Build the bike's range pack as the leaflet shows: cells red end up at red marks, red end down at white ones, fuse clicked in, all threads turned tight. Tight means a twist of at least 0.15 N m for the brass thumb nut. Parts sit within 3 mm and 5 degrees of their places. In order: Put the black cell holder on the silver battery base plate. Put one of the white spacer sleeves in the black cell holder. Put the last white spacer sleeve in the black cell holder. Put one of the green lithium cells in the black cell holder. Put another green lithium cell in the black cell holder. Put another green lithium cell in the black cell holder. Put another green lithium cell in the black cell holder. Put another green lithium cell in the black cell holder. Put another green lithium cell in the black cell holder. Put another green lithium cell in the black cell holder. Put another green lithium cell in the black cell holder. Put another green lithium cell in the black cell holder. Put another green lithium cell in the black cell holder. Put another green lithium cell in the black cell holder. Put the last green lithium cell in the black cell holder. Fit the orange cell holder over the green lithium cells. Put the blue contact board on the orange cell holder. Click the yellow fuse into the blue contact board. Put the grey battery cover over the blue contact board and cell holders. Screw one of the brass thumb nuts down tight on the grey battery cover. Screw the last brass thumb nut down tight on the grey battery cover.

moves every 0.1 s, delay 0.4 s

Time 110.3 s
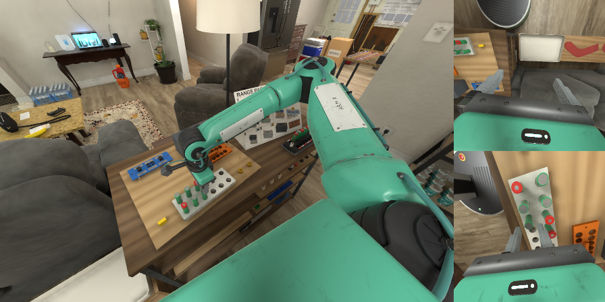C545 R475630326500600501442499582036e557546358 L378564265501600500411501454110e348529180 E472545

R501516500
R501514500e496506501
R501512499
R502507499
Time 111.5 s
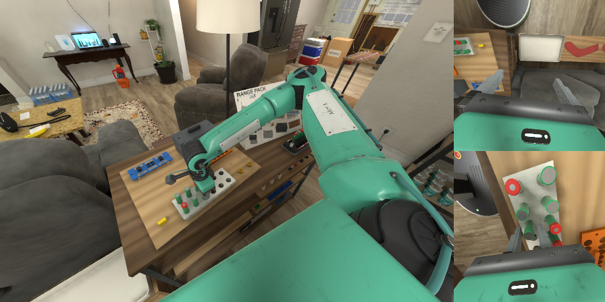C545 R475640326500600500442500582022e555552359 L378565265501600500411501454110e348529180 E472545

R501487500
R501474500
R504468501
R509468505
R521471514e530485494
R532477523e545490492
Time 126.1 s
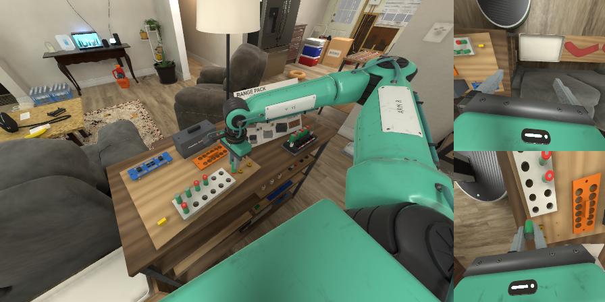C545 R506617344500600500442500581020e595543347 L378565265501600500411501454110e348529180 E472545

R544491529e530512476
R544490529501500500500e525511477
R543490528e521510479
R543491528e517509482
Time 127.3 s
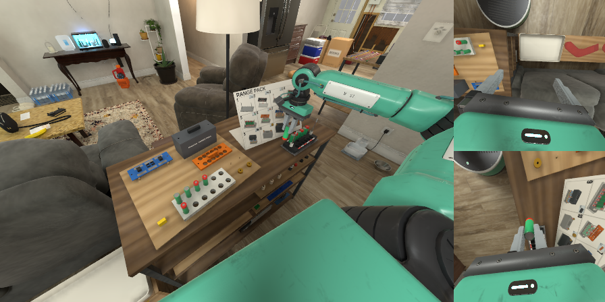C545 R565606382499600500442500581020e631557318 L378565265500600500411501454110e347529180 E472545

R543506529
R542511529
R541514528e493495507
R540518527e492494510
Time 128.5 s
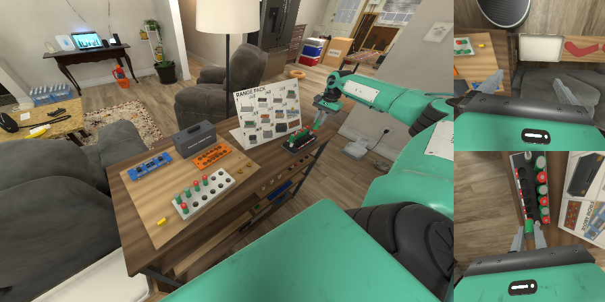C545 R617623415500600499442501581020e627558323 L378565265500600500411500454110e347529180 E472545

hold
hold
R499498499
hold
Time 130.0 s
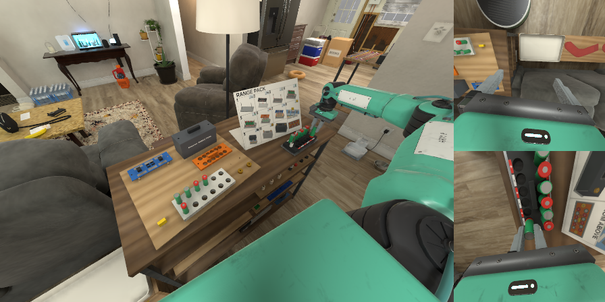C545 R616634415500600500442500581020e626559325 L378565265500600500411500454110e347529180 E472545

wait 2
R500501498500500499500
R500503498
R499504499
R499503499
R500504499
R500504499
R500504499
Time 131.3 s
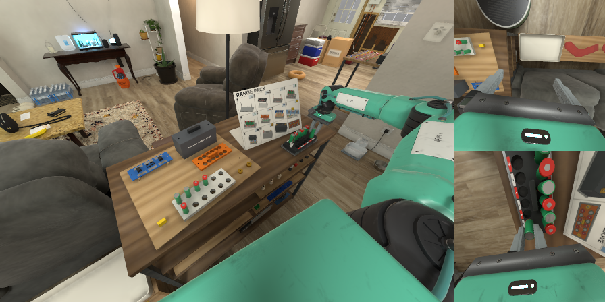C545 R617637415501600500442501581020e625560325 L378565265500600500411500454110e347529180 E472545

hold
hold
R499500499500500500510
hold
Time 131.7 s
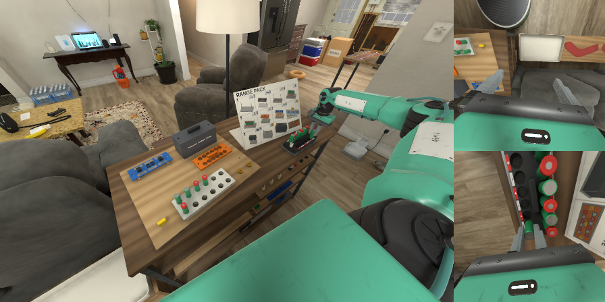C545 R617640415501600500442501581020e625560326 L378565265500600500411500454110e347529180 E472545

hold
R500489498
R500477498
R497465496
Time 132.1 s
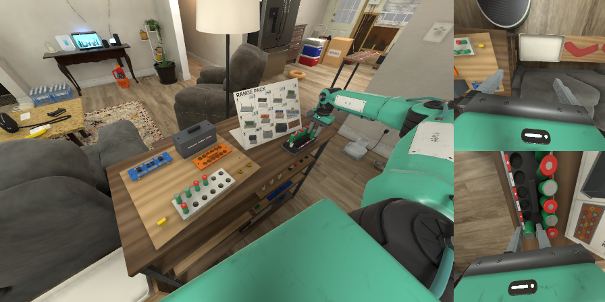C545 R616640415501600500442501581030e625560326 L378565265500600500411500454110e347529180 E472545

R490456494
R479458488
R466468481
R457480476
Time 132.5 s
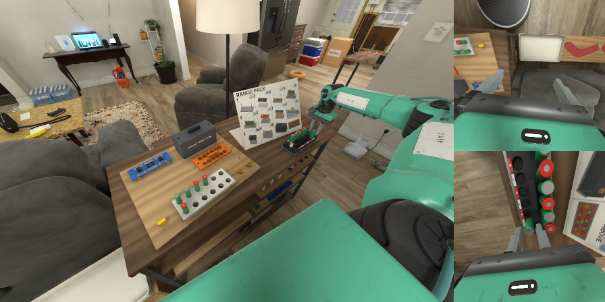C545 R616634415501600500442501581030e626560325 L378565265500600500411500454110e347529180 E472545

R453490474
R451497473
R451500472e499497500
R451501472499500501500e496495504
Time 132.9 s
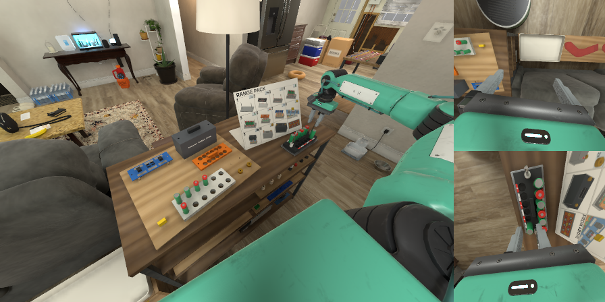C545 R605619409501600500442500581030e629559320 L378565265500600500411500454110e347529180 E472545

R451501473499500501503e495495506
R450502472
R450502472
R451502473
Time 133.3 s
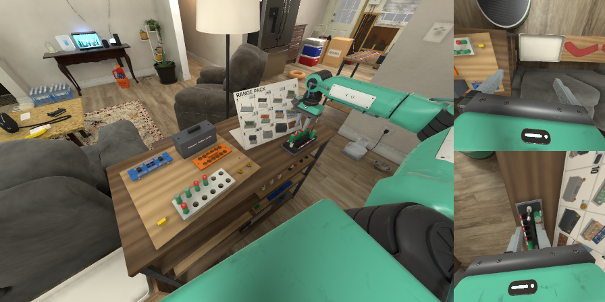C545 R584618398501600501442500581030e631559318 L378565265500600500411500454110e347529180 E472545

R451502473
R451502473e482489519
R452502473e480488520
R452502473e476488522
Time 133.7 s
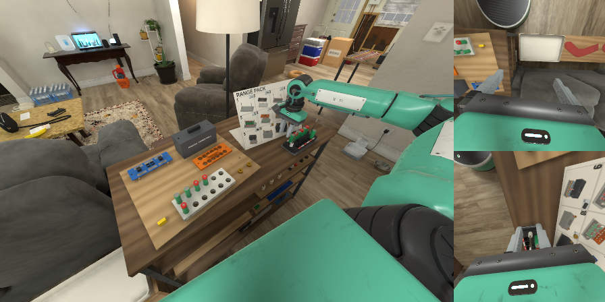C545 R562618387501600500442500582033e629557322 L378564265500600500411500454110e347529180 E472545

R452502473
R452501473
R452502473
R452502473e462489525
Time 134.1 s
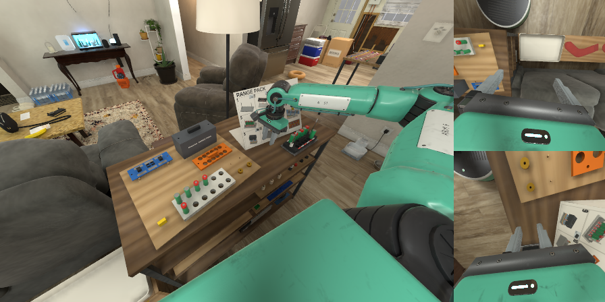C545 R541619376501600500442500581033e621553329 L378565265500600500411500454110e347529180 E472545

R452501474e459489524
R452502474e456491523
R452502474e454492521
R452502473e451495520
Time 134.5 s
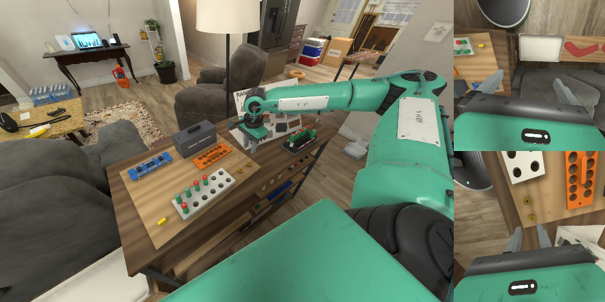C545 R522620366501600500442500581033e609548340 L378564265500600500411500454110e347529180 E472545

R452503473500500501503e449494517
R454506474
R457510476
R468514482
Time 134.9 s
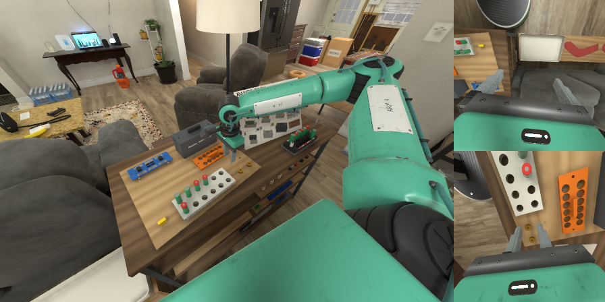C545 R498621354501600500442500581033e590544350 L378564265500600500411500454110e348529180 E472545

R483518490
R494513496
R500505499
hold
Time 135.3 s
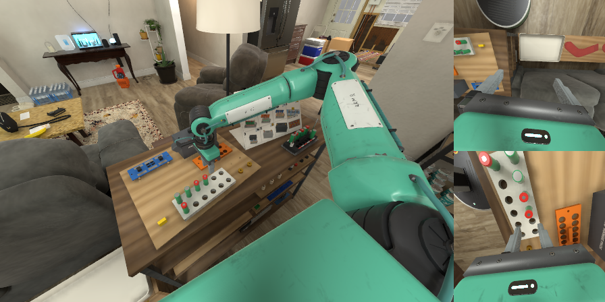C545 R478625343500600500442500581036e567543356 L378564265500600500411501454110e348529180 E472545

hold
hold
hold
hold
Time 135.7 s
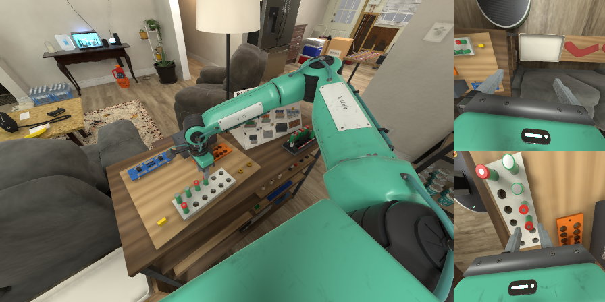C545 R474630342500600500442500582036e561545358 L378564265500600500411501454110e348529180 E472545

R502500500
R503500500
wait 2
R501501499
R502507500
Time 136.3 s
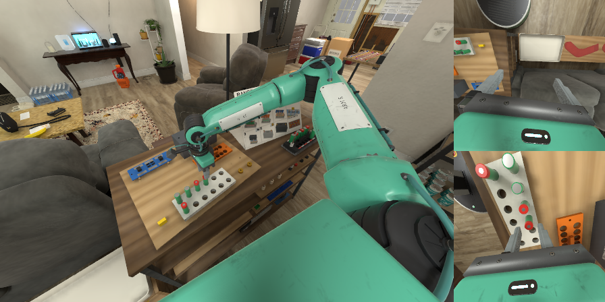C545 R475630342500600500442500581036e561546358 L378564265501600500411501454110e348529180 E472545

R503513500
R503516500
R502515500
R501514499
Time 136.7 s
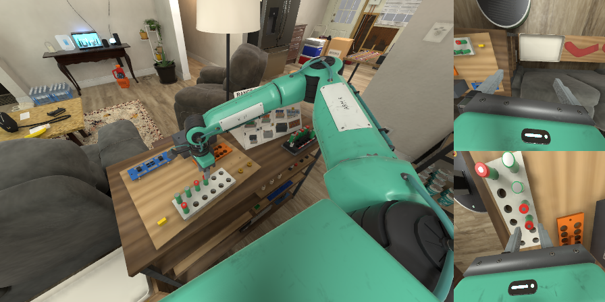C545 R475630342500600500442500581036e562546358 L378564265501600500411501454110e348529180 E472545

R501513499e494505501
R501507500
hold
hold
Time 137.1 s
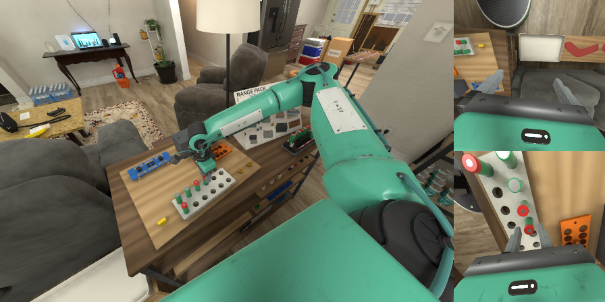C545 R476637342500600500442500581036e561549358 L378564265501600500411501454110e348529180 E472545

R501499499500500500474
hold
hold
hold
hold
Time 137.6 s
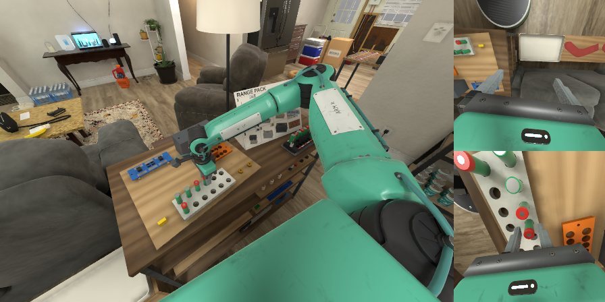C545 R476641342500600500442500581036e560551359 L378565265501600500411501454110e348529180 E472545

hold
R501488500
R502475500
R504468501
R508468502
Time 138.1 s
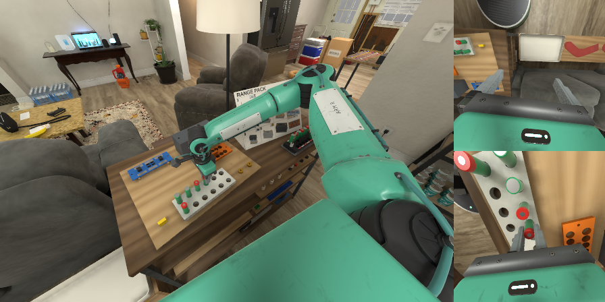C545 R476640342500600500442500581020e560551359 L378565265501600500411501454110e348529180 E472545

R520472509
R534477517e539491491
R543481522e546495488
R546485523e548498485
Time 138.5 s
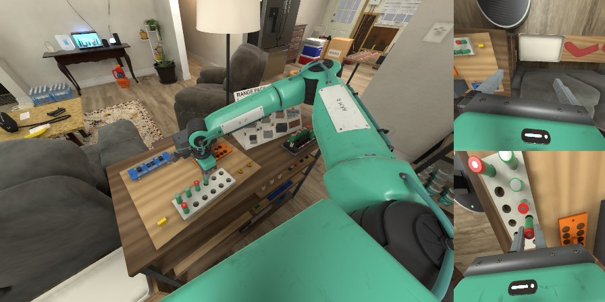C545 R476632342500600500442500581020e563547358 L378565265501600500411501454110e348529180 E472545

R546488523e547501483
R547488523e545504481
R547488524e542506480
R546489523e540507479
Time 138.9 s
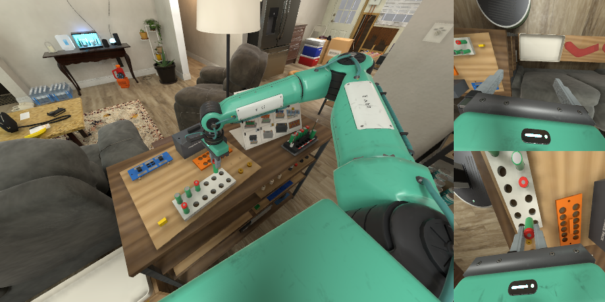C545 R489622349500600500442500581020e579543354 L378565265501600500411501454110e348529180 E472545

R546489523e537508478
R546489524e533508478
R546488524e530508478
R546488523e527510479
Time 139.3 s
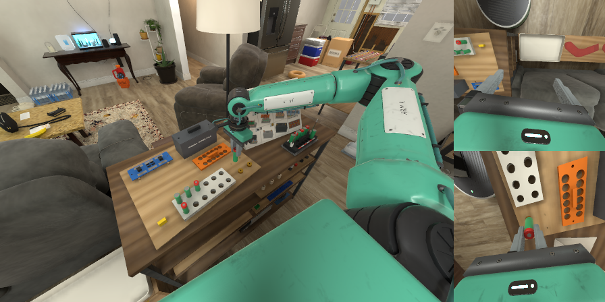C545 R509616359500600500442500581020e600544345 L378565265501600500411501454110e348529180 E472545

R546489523e525509479
R546489524
R546488524
R546488523
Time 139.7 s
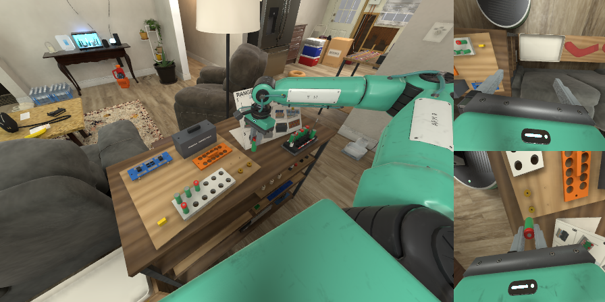C545 R530612370500600500442500581020e615548334 L378564265501600500411501454110e347529180 E472545

R546489524
R546490524
R546493524
R546497524501500500500
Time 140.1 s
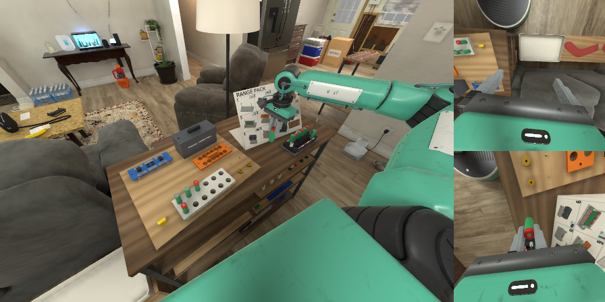C545 R550607380500600500442500581020e625553325 L378565265500600500411501454110e347529180 E472545

R546503524
R546506523
R545511523
R544515523e497497502
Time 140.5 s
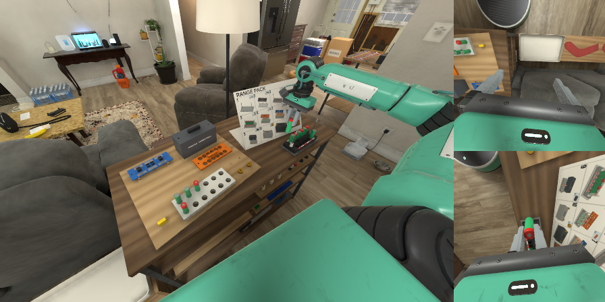C545 R571604391500600499442500581020e630556320 L378565265500600500411501454110e347529180 E472545

R542519522
R540522521
R534529518
R525532514
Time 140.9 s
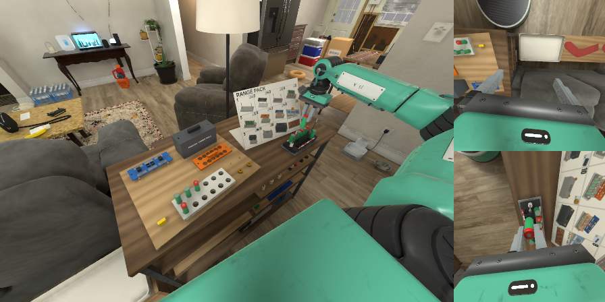C545 R591607401499600499442500581020e631558318 L378565265500600500411501454110e347529180 E472545

R514531507
R504528502
R499523500
R498519499
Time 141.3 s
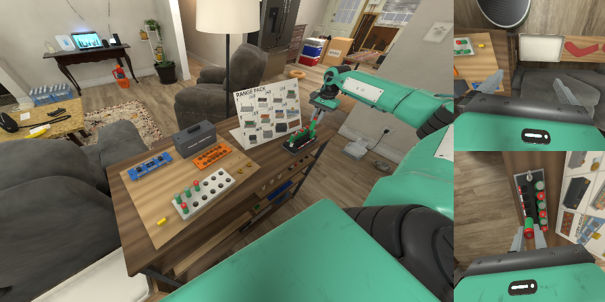C545 R607616409499600499442500582020e630558320 L378565265500600500411500454110e347529180 E472545

R499510499
hold
hold
hold
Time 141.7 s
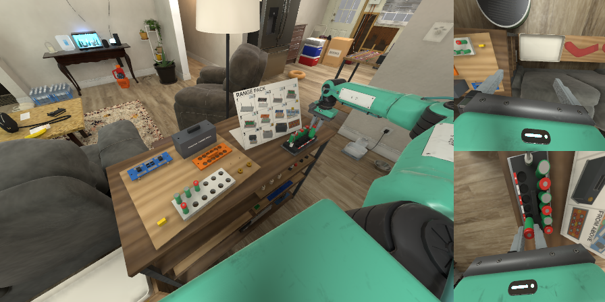C545 R613631412500600500442500581020e628559322 L378565265500600500411500454110e347529180 E472545

hold
hold
R498498498
hold
hold
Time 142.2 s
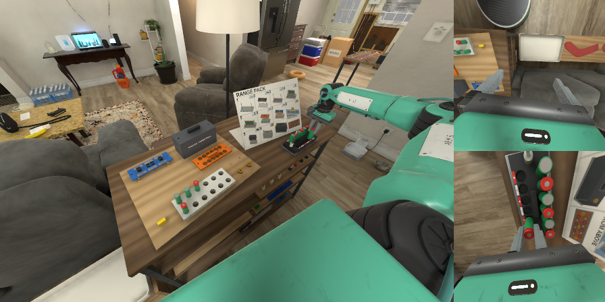C545 R613634412500600500442500581020e628560322 L378565265500600500411500454110e347529180 E472545

R499498499
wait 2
R500500498
R500503498
R500504499
R499504499
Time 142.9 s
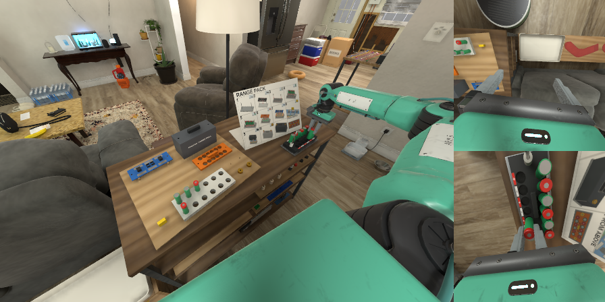C545 R612633412500600500442500581020e628560322 L378565265500600500411500454110e347529180 E472545

R499504499
R500505499
R500504499500500501500
R500504499
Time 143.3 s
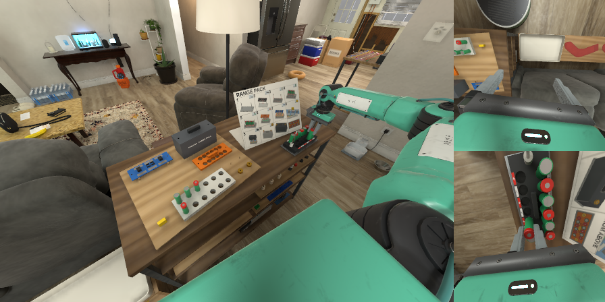C545 R612635412500600500442500581020e628560323 L378565265500600500411500454110e347529180 E472545

R499504499
R499504499
R499503499
hold
